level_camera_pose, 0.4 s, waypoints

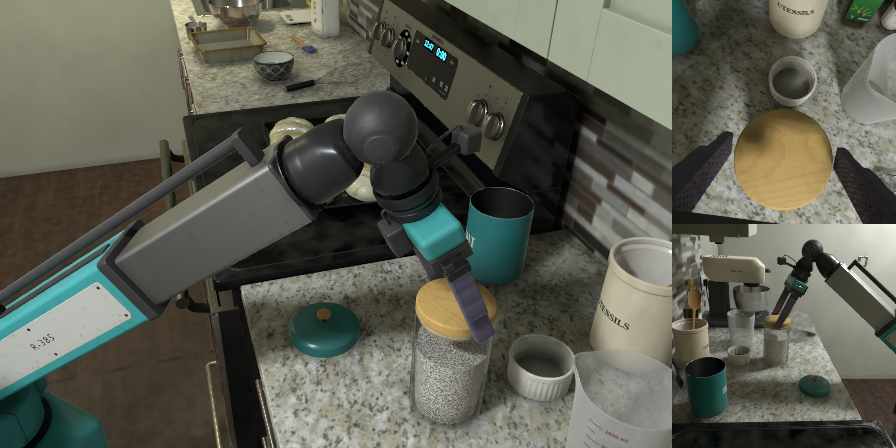R 146 504 611, 39 91 13, 32 -1 -95, 107. Camera 685, -1 54 84, 100 1 0
R536626403539591513532499405107

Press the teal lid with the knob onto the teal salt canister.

R535624403539591513533500406120
